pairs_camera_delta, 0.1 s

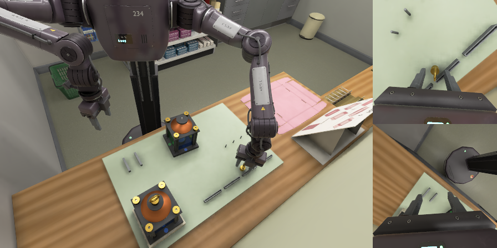R -318 -16 734, -6 62 78, 23 -75 62, 65. L 258 188 862, -6 62 78, 94 30 -17, 47. Base. Camera 818, 6 -62 -78

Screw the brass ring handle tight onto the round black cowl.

R: position x=+0 y=+0 z=+0 rotation rx=-0.1 ry=+0.1 rz=+0.0 | L: position x=+0 y=+2 z=+2 rotation rx=-0.1 ry=+0.0 rz=+0.0 | base forward=+0 left=+0 turn_left=+0.0
